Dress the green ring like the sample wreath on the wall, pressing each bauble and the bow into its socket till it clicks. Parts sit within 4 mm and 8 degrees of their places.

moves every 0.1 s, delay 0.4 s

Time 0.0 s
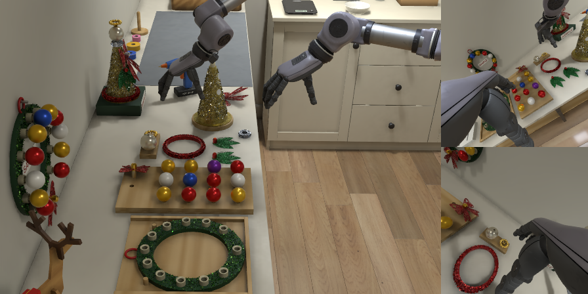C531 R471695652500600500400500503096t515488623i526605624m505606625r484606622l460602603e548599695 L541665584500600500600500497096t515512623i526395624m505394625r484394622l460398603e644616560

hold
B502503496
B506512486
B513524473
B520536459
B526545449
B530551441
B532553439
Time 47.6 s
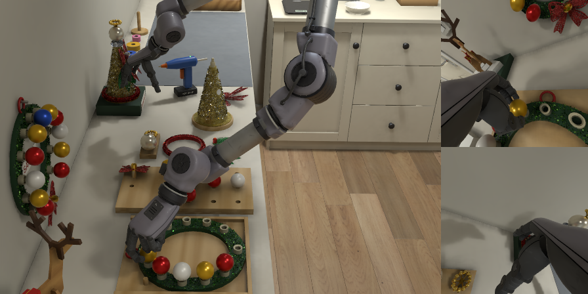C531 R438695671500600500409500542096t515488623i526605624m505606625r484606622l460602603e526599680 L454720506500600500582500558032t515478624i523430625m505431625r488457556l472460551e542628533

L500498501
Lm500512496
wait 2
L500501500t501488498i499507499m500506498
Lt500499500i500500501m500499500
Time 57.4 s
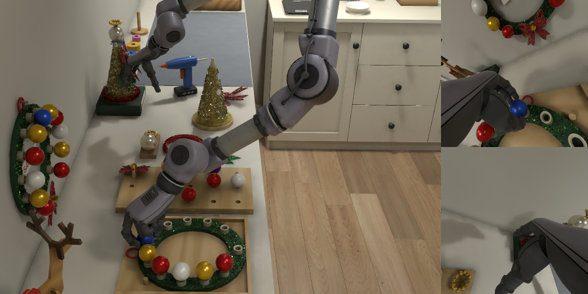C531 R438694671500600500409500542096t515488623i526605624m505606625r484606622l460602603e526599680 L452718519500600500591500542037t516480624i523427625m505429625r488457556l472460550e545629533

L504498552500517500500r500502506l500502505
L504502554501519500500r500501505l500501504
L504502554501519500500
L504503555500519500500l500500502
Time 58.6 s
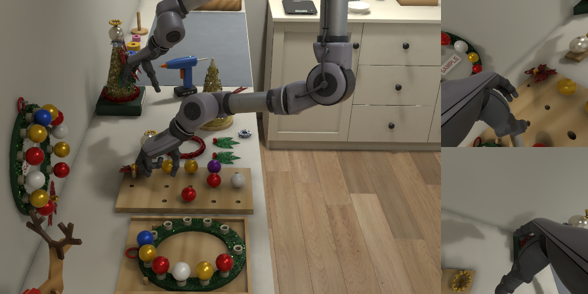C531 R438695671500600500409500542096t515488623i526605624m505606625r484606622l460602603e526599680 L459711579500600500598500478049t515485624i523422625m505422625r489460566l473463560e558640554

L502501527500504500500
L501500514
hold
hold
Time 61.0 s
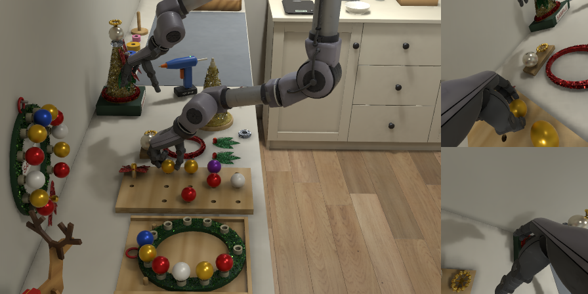C531 R438694671500600500409500542096t515488623i526605624m505606625r484606622l460602603e526599680 L461723602500600500591500458035t515479625i523429626m505429626r489460566l473463560e555644574

L500487500t502476493i499512497m500512496r500500497l500500498
L500477498500501500500i499513497r500500497l500500498
L499466490l500500498
L499460479500502499500r500500497l500500498
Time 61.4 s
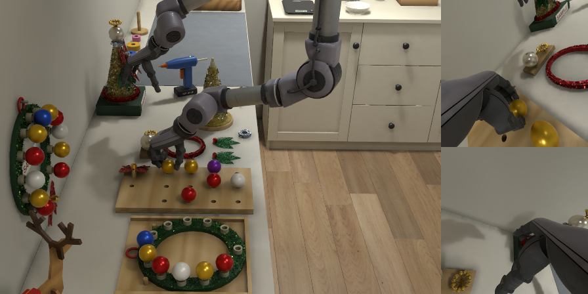C531 R438695671500600500409500542096t515488623i526605624m505606625r484606622l460602603e526599680 L461723602500600500591500458033t515477624i523429625m505430625r489460563l473462557e556644574

L498468465500505499500
L498479453500508500500r500499497l500499498
L498491446501509500500
L497497445501508500500
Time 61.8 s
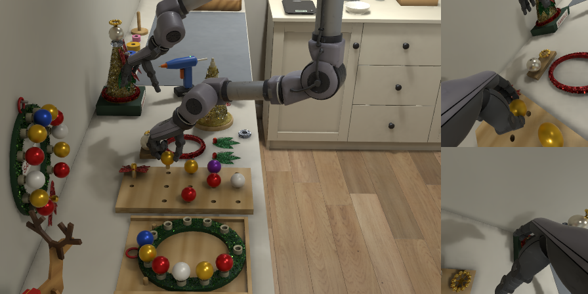C531 R438694671500600500409500542096t515488623i526605624m505606625r484606622l460602603e526599680 L461712599500600500591500458032t515477624i523429625m505430625r489460560l473463555e558643566

L497500445500508500500r500499499l500499498
L497500445500509500500
L497500444500509500500
L497500444500508500500r500499499l500499499
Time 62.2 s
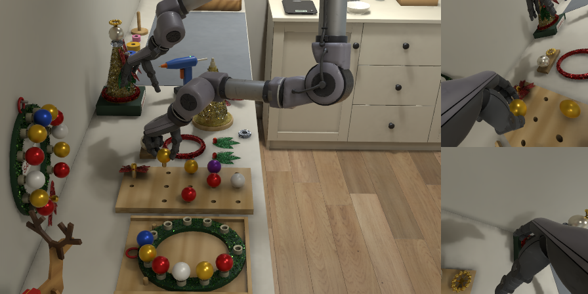C531 R438695671500600500409500542096t515488623i526605624m505606625r484606622l460602603e526599680 L459704579500600500585500448032t515477624i523429625m505430625r488459557l473462553e554634540

L498502444500508499500
L498505447500508499500
L497514453500506500500
L497523462
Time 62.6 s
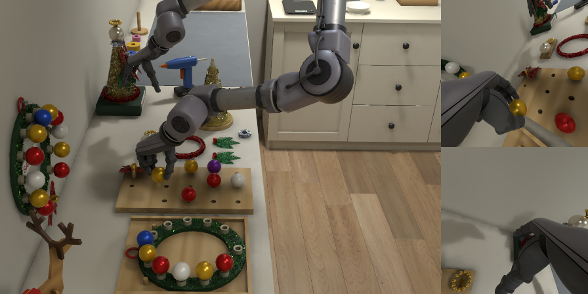C531 R438694671500600500409500542096t515488623i526605624m505606625r484606622l460602603e526599680 L457704556500600500578500437032t515477624i523429625m505430625r488458556l472461551e546619521

L499526479501501500500
L500522493
L501513500
hold
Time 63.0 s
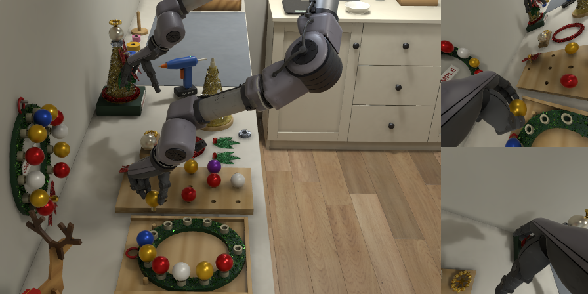C531 R438695671500600500409500542096t515488623i526605624m505606625r484606622l460602603e526599680 L455708534500600499571500430032t515477624i523429625m505430625r488457556l472460551e536614518

hold
hold
L500501500
L500502499
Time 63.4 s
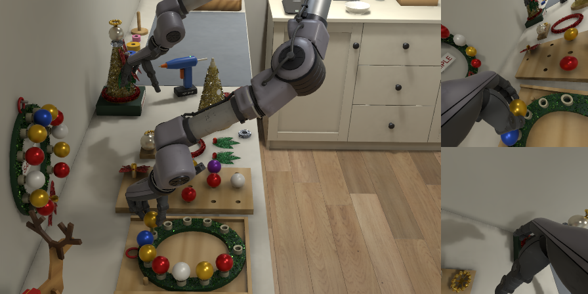C531 R438695671500600500409500542096t515488623i526605624m505606625r484606622l460602603e526599680 L455716531500600501571501430032t515477624i523429625m505430625r488457556l472460551e533618523

L501503500
L500504500
L500505500
L500506500
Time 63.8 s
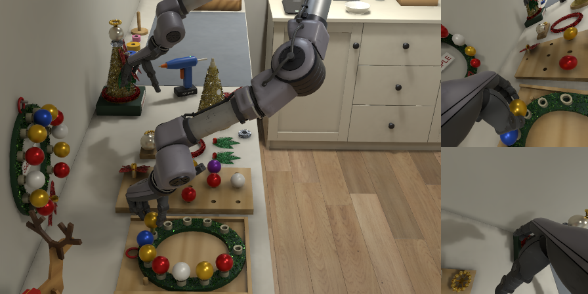C531 R438695671500600500409500542096t515488623i526605624m505606625r484606622l460602603e526599680 L455716531500600500571500430032t515477624i523429625m505430625r488457556l472460551e533618523

L501506500
L500506500
L499506500
L500506500
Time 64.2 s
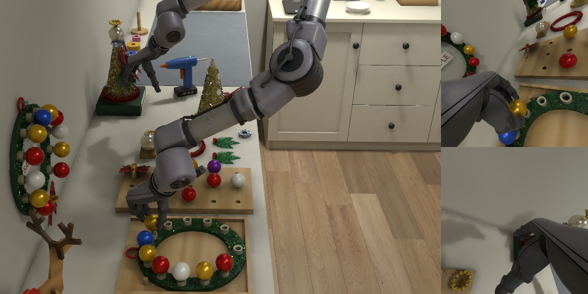C531 R438694671500600500409500542096t515488623i526605624m505606625r484606622l460602603e526599680 L455718530500600500571500430032t515477624i523429625m505430625r488457556l472460551e532619525

L501506500
L501508500
L501500500
hold
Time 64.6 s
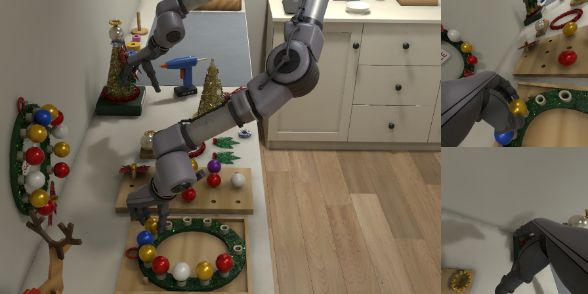C531 R438694671500600500409500542096t515488623i526605624m505606625r484606622l460602603e526599680 L455720530500600500571500430032t515477624i523429625m505430625r488457556l472460551e531621527

hold
hold
hold
hold
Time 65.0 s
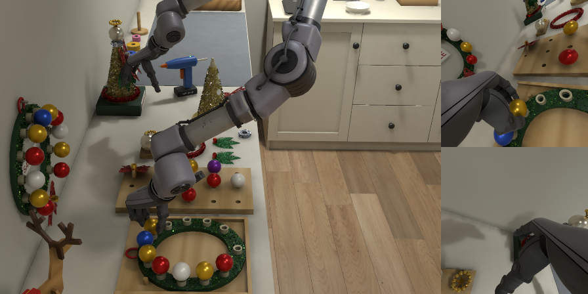C531 R438695671500600500409500542096t515488623i526605624m505606625r484606622l460602603e526599680 L455720530500600500571500429032t515477624i523429625m505430625r488457556l472460551e531621527

L501499500
L501498500
hold
L501499500
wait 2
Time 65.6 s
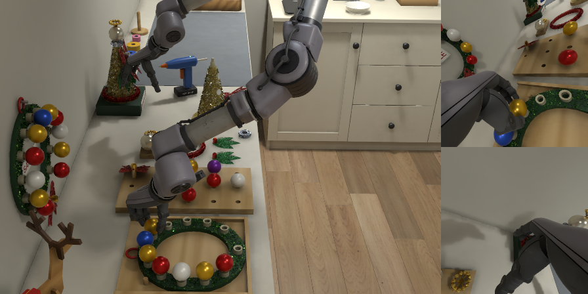C531 R438694671500600500409500542096t515488623i526605624m505606625r484606622l460602603e526599680 L455720530500600500571500430032t515477624i523429625m505430625r488457556l472460551e531620527

L501501499t502482496i499510498m500510497
Lt501494499i500503499m500503499
L501500500t500501500i500499500m500499500
L501497500
L501487500t500501500
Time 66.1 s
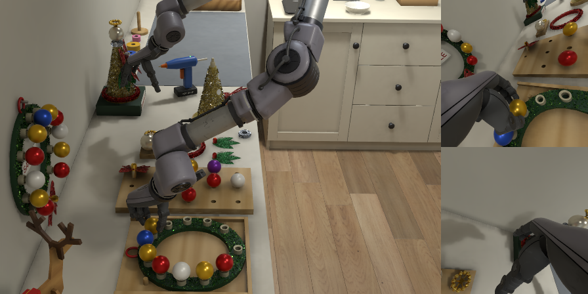C531 R438694671500600500409500542096t515488623i526605624m505606625r484606622l460602603e526599680 L455720531500600500571500430033t515477624i523429625m505430625r488457556l472460551e531620527

L502478503t500501500i500499500m500500499
L508476515500503500500t500503500i500497500m500497500r500500501l500500501
L515480529500506500500t500506500i501494500m500493500r500501505l500501504
L520490539500509500500
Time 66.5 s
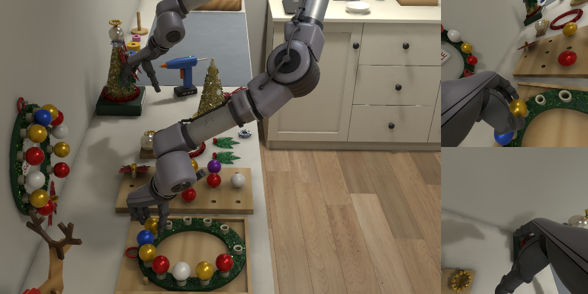C531 R438694671500600500409500542096t515488623i526605624m505606625r484606622l460602603e526599680 L455718531500600500571500430036t515478624i523428625m505428625r488457556l472460551e533619525

L522498543501512500500r500501505l500501504
L523503545501514500500r500501505l500501504
L522504543500514500500r500501505l500501504
L522504542500513500500r500501504l500501504
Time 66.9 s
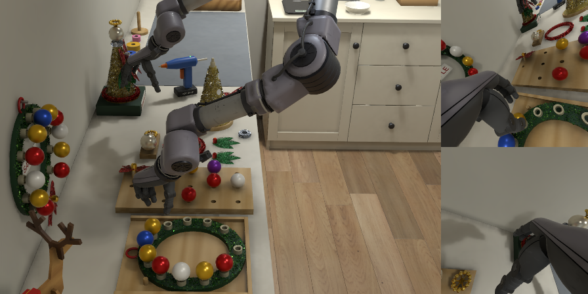C531 R438695671500600500409500542096t515488623i526605624m505606625r484606622l460602603e526599680 L461710540500600499565500424045t515483624i523423625m505423625r488458559l473461554e541614517

L520504538501512500500
L515503529500508500500
L509501519
L505501510
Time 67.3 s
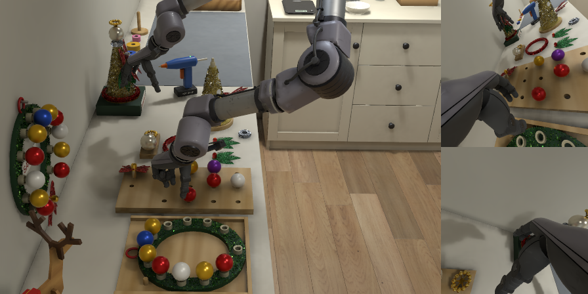C531 R438694671500600500409500542096t515488623i526605624m505606625r484606622l460602603e526599680 L471711559500600500549500413048t515484624i523422625m505422625r489459565l473462558e549620522

L502501503501500499500
hold
hold
L499506500500500500500
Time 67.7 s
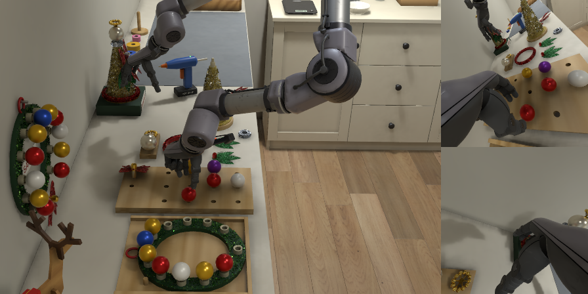C531 R438695671500600500409500542096t515488623i526605624m505606625r484606622l460602603e526599680 L477712567500600499543500410048t515485624i523422625m505422625r489460566l473462560e553624526

L498514500
L499520501
L500522500t500498500i500502500m500501500
L500519500t500495500i500505500m500505500
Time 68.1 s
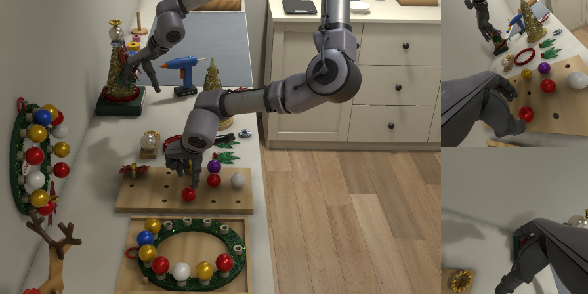C531 R438695671500600500409500542096t515488623i526605624m505606625r484606622l460602603e526599680 L476713567500600500543500410048t515485624i523422625m505422625r489460566l473462560e552625527

L500514500t500492500i499508500m500508500
L500507500t500490500i499510500m500510500
Lt500495500i500502500m500502500l500500499
L500501500t501487497i500505498m500504498r500500497l500500498
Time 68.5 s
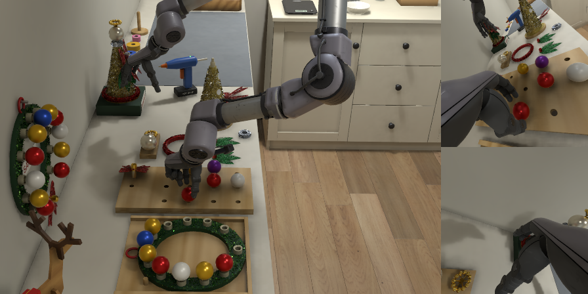C531 R438695671500600500409500542096t515488623i526605624m505606625r484606622l460602603e526599680 L476721568500600500543500410045t515483624i523423625m505423625r489460566l473462560e551629533

Lt502478494i499509497m500507496l500500497
L500499500t502477493i499511497m500510496r500500497
L499496500t502477494i499513498m500511497r500500497l500500498
L499488500t502478494l500500498
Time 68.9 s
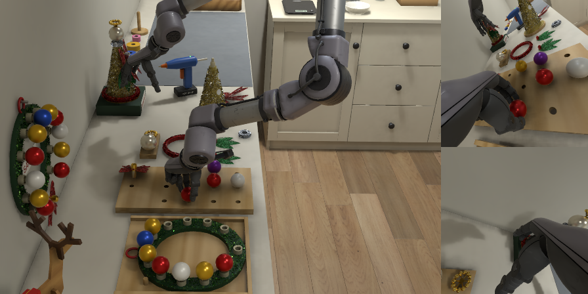C531 R438694671500600500409500542096t515488623i526605624m505606625r484606622l460602603e526599680 L476723568500600500543500410035t515478624i523428625m505428625r489460565l473462559e550630534

L499479499i499513497r500500497l500500498
L498469493500501500500r500500497l500500498
L495462486500503500500
L489467474500506500500t503477494i499512497r500499497l500499498
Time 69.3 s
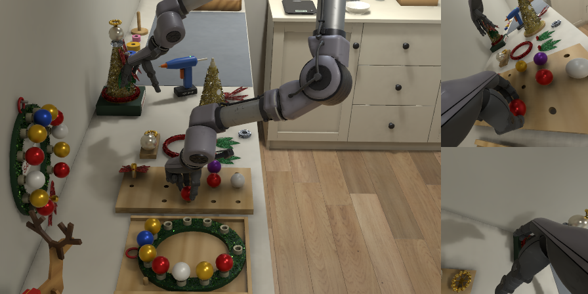C531 R438695671500600500409500542096t515488623i526605624m505606625r484606622l460602603e526599680 L476721568500600500543500410033t514476624i523429625m505429625r489460561l473462556e551629533

L485477463500508500500
L482491456500509500500
L481502454500508500500r500499499l500499498
L483515461501506500500
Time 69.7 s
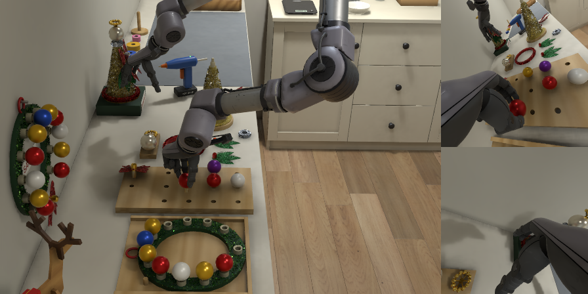C531 R438695671500600500409500542096t515488623i526605624m505606625r484606622l460602603e526599680 L473707562500600500538500408032t514477624i523429625m505429625r488459558l473462554e548618520

L488524470500504500500
L494526484
L498521494
L500512499
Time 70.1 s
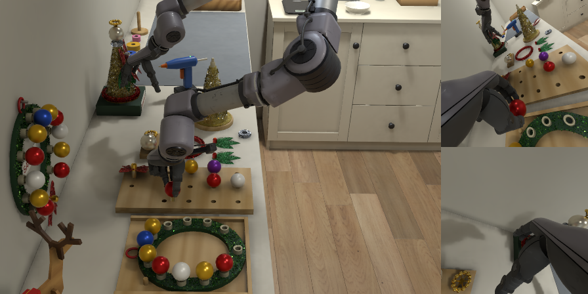C531 R438694671500600500409500542096t515488623i526605624m505606625r484606622l460602603e526599680 L465707544500600500528500404032t514477624i523429625m505429625r488458556l472461551e536613518

L500505500
L500501499500500500500
hold
hold
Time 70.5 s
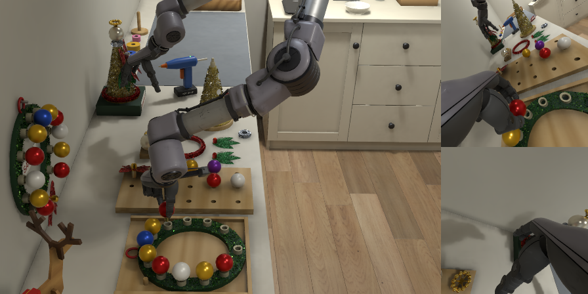C531 R438695671500600500409500542096t515488623i526605624m505606625r484606622l460602603e526599680 L464716540500600500526500404032t514477624i523429625m505429625r488458556l472461551e531620526

hold
L501501500
L502503500
L501504500
L500505500
